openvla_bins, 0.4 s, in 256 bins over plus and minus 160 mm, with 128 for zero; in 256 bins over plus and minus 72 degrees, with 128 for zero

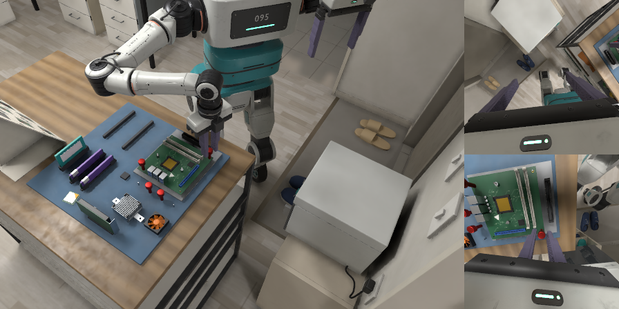R -70 -15 1069, -5 62 78, 75 -49 44, 27. L 293 -313 1007, -6 62 78, -92 26 -28, 128. Base. Camera 903, 6 -62 -78

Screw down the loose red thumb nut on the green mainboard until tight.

128 128 128 130 106 101 0 128 128 128 128 128 128 255 128 128 128
